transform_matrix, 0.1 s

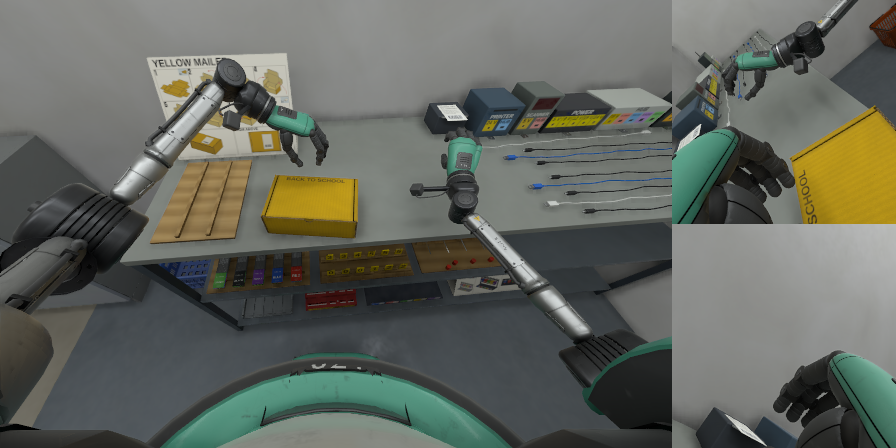R 647 -312 980, 86 -18 -47, 46 -10 88, 30, tips 15 25 124, 21 69 125, 4 69 125, -13 70 122, -27 72 109. L 560 68 1005, 0 -18 -98, -2 98 -18, 32, tips 15 -23 124, 21 -70 125, 4 -70 125, -12 -71 121, -27 -73 109. Base. Head 0 50. Camera 101 1 1360, 60 0 -80, 0 -100 0
right matrix: 0.205 0.459 0.865 0.647 0.979 -0.102 -0.177 -0.312 0.007 0.883 -0.470 0.980; gripper: 0.030; thumb: 0.015 0.025 0.124; index: 0.021 0.069 0.125; middle: 0.004 0.069 0.125; ring: -0.013 0.070 0.122; little: -0.027 0.072 0.109
left matrix: -1.000 -0.022 0.004 0.560 -0.023 0.984 -0.176 0.068 0.000 -0.176 -0.984 1.005; gripper: 0.032; thumb: 0.015 -0.023 0.124; index: 0.021 -0.070 0.125; middle: 0.004 -0.070 0.125; ring: -0.012 -0.071 0.121; little: -0.027 -0.073 0.109
base: 0.000 0.000 0.000
head: -0.001 0.874

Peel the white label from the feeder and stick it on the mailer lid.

right matrix: 0.204 0.460 0.864 0.648 0.979 -0.103 -0.177 -0.313 0.008 0.882 -0.471 0.979; middle: 0.004 0.070 0.125; little: -0.028 0.072 0.109
left matrix: -1.000 -0.022 0.003 0.561 -0.023 0.984 -0.175 0.067 0.001 -0.175 -0.985 1.005
base: 0.011 -0.053 0.044
head: 0.001 0.873
